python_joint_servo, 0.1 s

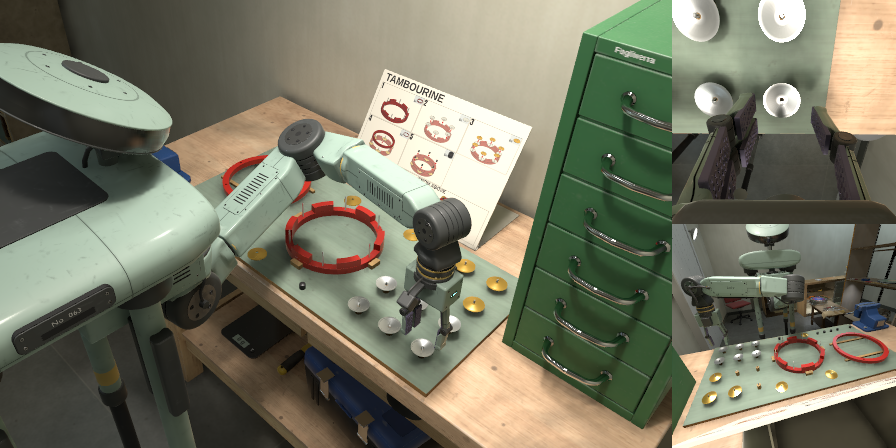R joints -9 111 77 109 66 94 77, 512 -336 84, 0 0 -100, 1 -100 0, 54. Torso joints 591. Base. Camera -160 -754 929, 57 55 -62, 70 -71 1
arm.servo_j([-0.161, 1.943, 1.350, 1.898, 1.149, 1.648, 1.336])
arm.gripper.move(0.054)
torso.move(0.591)
base.move(0.000, 0.000, 0.000)

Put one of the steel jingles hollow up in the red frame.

arm.servo_j([-0.170, 1.924, 1.372, 1.922, 1.172, 1.627, 1.332])
